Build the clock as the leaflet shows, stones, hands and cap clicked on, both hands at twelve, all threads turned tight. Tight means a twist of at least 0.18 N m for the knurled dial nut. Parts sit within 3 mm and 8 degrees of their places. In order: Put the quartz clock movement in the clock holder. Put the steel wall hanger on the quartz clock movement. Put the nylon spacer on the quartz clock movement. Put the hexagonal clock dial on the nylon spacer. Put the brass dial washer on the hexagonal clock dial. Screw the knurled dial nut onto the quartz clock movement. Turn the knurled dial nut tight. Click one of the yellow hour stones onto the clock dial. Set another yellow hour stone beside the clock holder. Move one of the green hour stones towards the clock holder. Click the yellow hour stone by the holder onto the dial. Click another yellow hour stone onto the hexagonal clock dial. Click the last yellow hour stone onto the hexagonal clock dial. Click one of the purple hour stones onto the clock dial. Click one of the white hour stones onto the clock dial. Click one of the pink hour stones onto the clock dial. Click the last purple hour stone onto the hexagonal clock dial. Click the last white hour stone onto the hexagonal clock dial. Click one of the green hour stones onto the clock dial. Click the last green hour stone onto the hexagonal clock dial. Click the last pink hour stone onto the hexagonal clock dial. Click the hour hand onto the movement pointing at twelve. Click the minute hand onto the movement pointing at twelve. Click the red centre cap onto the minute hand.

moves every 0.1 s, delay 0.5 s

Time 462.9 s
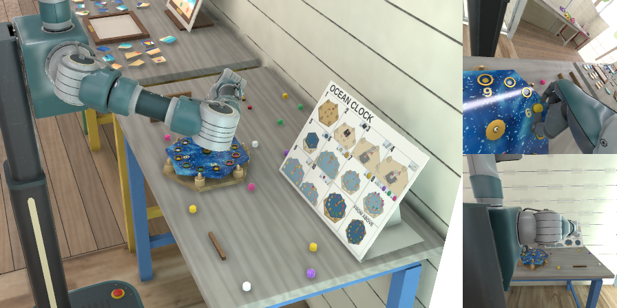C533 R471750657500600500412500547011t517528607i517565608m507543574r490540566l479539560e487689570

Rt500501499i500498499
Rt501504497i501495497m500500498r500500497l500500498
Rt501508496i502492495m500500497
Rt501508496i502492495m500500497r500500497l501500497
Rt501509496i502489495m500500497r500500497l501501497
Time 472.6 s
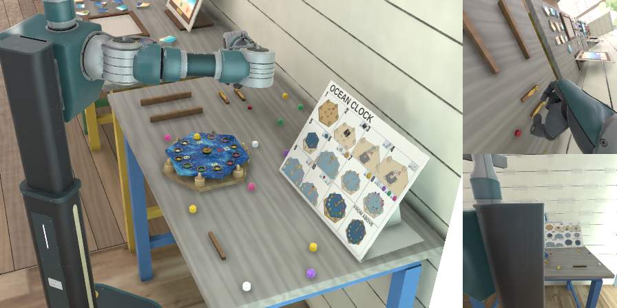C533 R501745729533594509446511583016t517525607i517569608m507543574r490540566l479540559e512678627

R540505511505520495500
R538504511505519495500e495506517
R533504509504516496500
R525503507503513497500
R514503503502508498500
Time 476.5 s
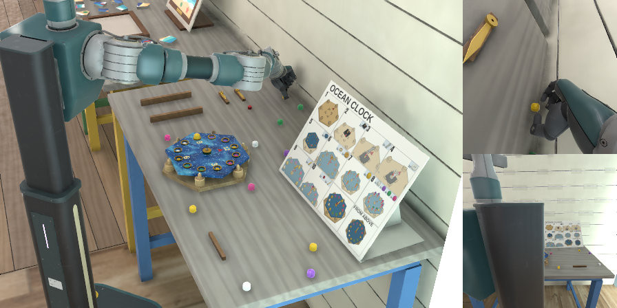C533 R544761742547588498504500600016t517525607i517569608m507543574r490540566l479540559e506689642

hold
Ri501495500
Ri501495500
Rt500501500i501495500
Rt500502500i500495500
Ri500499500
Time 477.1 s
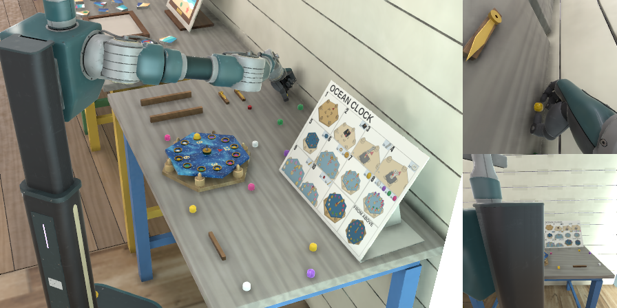C533 R544762741547588498504500600011t517528607i517565608m507543574r490540566l479540559e506689642

Rt500501498i500498498r500500499
Rt501504497i501495497m500500497r500500497l500500498
Rt501506497i501493496
Ri501494497m500500497r500500497l501500497
Rt500506498i501492497m500500497r500500497
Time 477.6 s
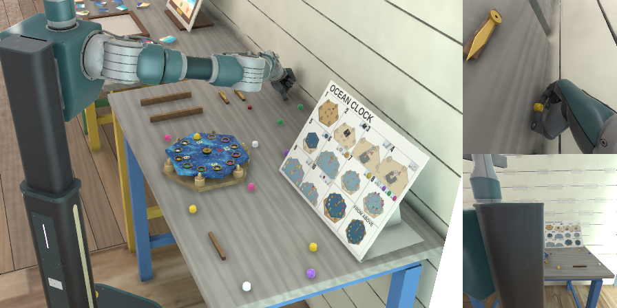C533 R544761741547588498504500600007t517530607i518560609m507543574r490540566l479540559e506689642

Rm500500497r500500497l501501498
R498498499m500500497r500500497l500500498
R498493499m500500497r500500497l500500498
R498488499
R494483497m500500497r500501497l500501498
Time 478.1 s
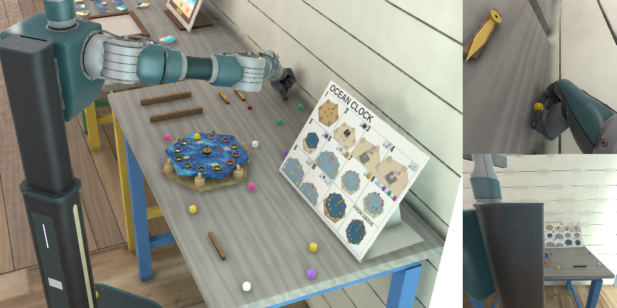C533 R544761741547588498504500600005t518532606i518560607m507543570r490540562l479540556e506689642

R488481495
R482479494
R482480493m500501498r500501499l500501499e505490489
R487487495e503493493
R494494498e501496499
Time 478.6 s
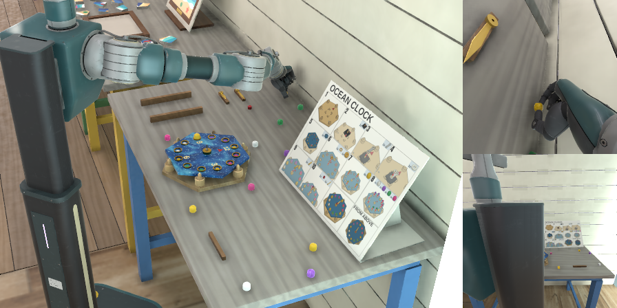C533 R543757741547588498504500600004t518532606i518560608m507543565r490540558l479541553e507688640

Rm500501500r499501499l500500499
hold
hold
hold
R491498486
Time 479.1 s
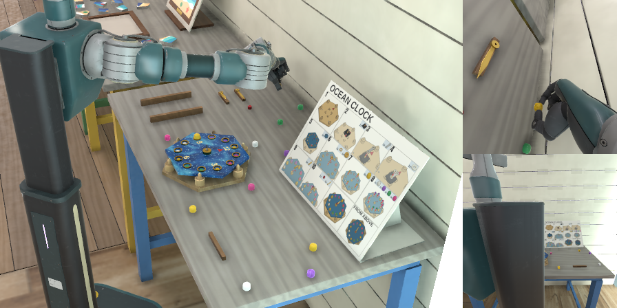C533 R538751738547588498504500600005t518532606i518560608m507544563r490541557l478542551e509684636

R484498472
R477498457
R474499452
R471500449
R471501449
R471500448
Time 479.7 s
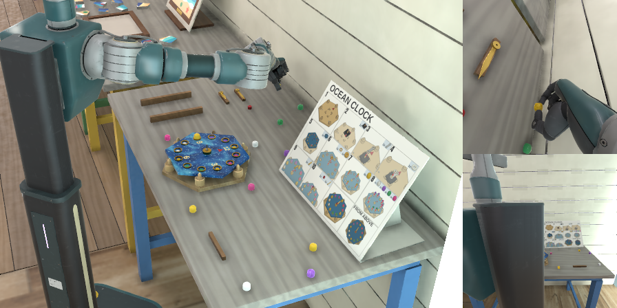C533 R536750736547588498504500600005t518532606i518560608m507545563r490542556l478542551e510684631

R471500448
R471500448
R471502449
R473508452
R477515458
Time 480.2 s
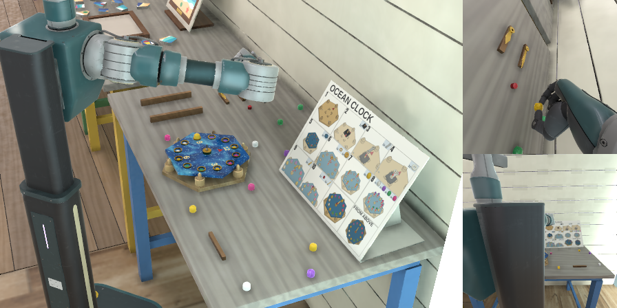C533 R523750711548588499504499600005t518532606i518560608m507545563r490542556l478542551e513681608

R485521473
R493523489
R498521499
R499515500
R499507499
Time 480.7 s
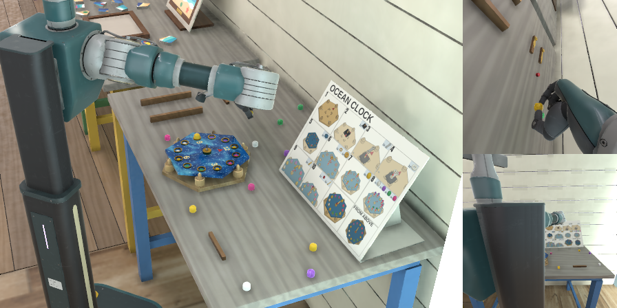C533 R510752686547588499504499600005t518532606i518560608m507545563r490542556l478542551e511675590

R498502499500499500500
hold
R499500500
hold
hold
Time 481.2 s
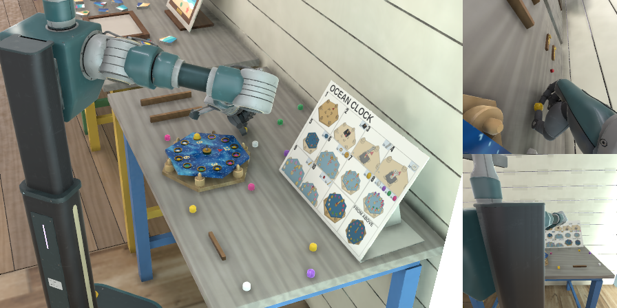C533 R508761682547588498504500600005t518532606i518560608m507545563r490542556l478542551e511677591

R499500500500501500500t500502499i501496498
Rt500500501i500499500
Rt500499500i500501500
Rt500498500i500501500
R499500499500499500500t500497499i500502499
R499498499t500497500i500503500
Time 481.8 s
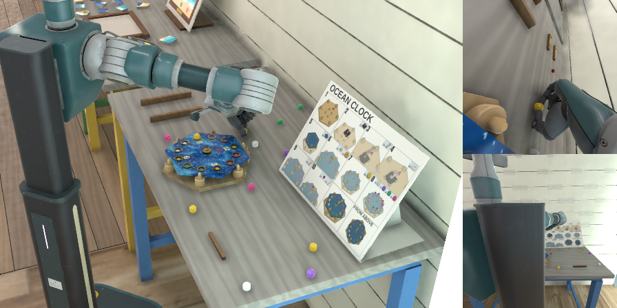C533 R508761682547588498504500600005t518532606i518560608m507545563r490542556l478542551e511677591

R499488499t499491501i498510500m500499504r500500503l500499503
R499476500t499494500i499509500m500499506r500499504
R499471500m500500506r500498508l501498506
R498473500m499500506l501499504
R499483500m499499505l500500503
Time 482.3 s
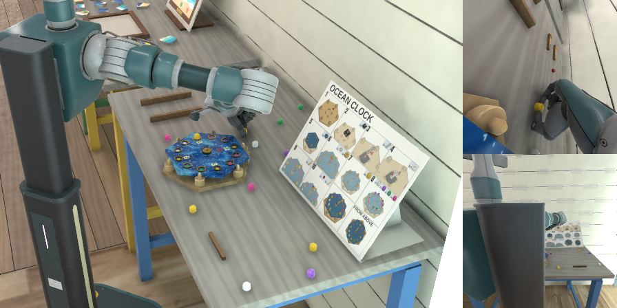C533 R508762681546589498504500600010t518529606i518563608m507545563r490542556l478542551e511677590

R499493500i500499500m500499504r500500502l500500502
Rr500500502
hold
Rl501500501
R504499504500498499500t500501500i500499500
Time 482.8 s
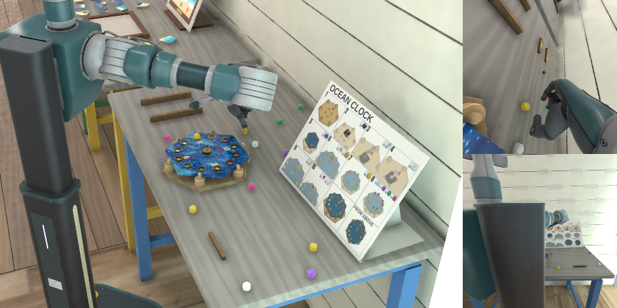C533 R508750682547588499503500600020t517523606i517572608m506544572r490540564l478540557e510673587

R514499513500493499500t500505499i500495498m500500499r500500499l501500500
R525499522500488499500t500502500i500498500m500500501r501500500l500500501
R532500529500484500500t501505499i501495499m500500499r500500498l500500499
R536500533500482500500t500499501i500502501m500500501r500500501l500500501e505502515
R538498534501481499500r500500501e505503520
R536497533501481498500r500500501e505503523
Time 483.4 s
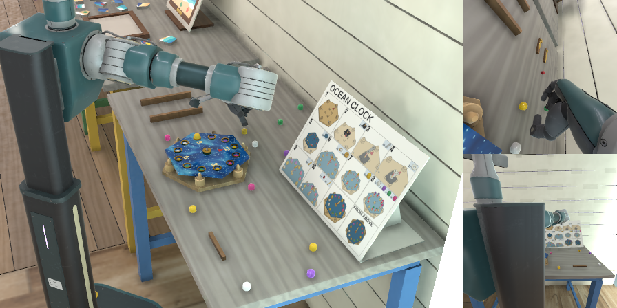C533 R510750684547588500500500600017t517524606i517569607m507543574r490540566l479540559e510673587

R532499528501483499500t500499500e505503525
R530499526501485499500
R529498525501486498500
R527499525500486498500e501516529
R526499525500486499500
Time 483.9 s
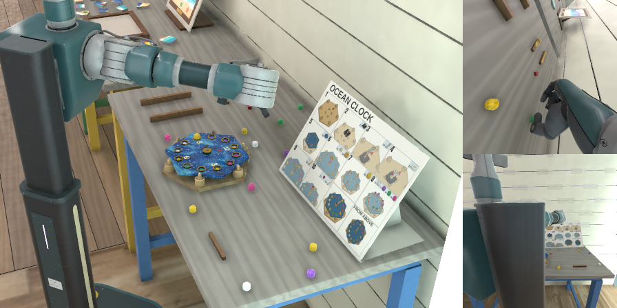C533 R526750699546588513473500596016t517525607i517569608m507543574r490540566l479539560e512675596

R523501522500487500500
R519499519501489499500
R510499511501493499500
hold
hold
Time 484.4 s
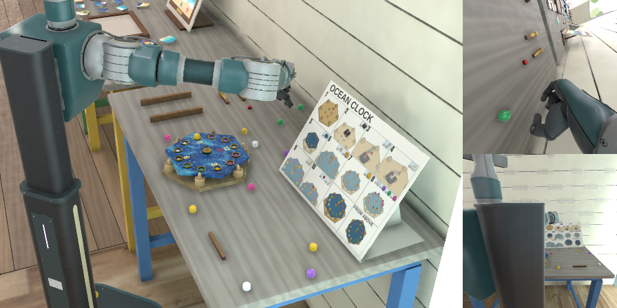C533 R542750713543587525449500586016t517525607i517569608m507543574r490540566l479539560e513680610

hold
hold
hold
hold
R499500500e500506502
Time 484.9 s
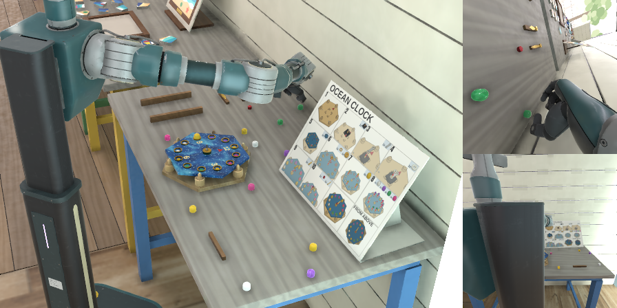C533 R549750720539587531438500579016t517525607i517569608m507543574r490540566l479539560e512684617

R505506502
R511513505
R514516506
R512516505
R507509502
hold
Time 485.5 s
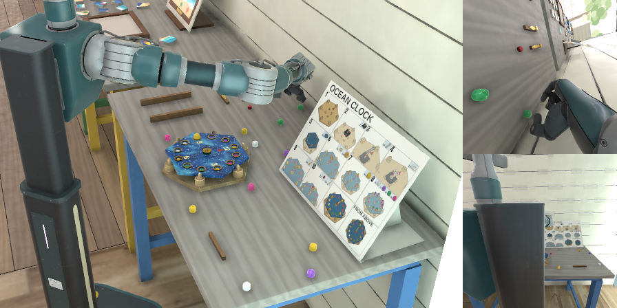C533 R549751720540586531439500579016t517525607i517569608m507543574r490540566l479539560e512686618

R499498499
hold
hold
hold
hold
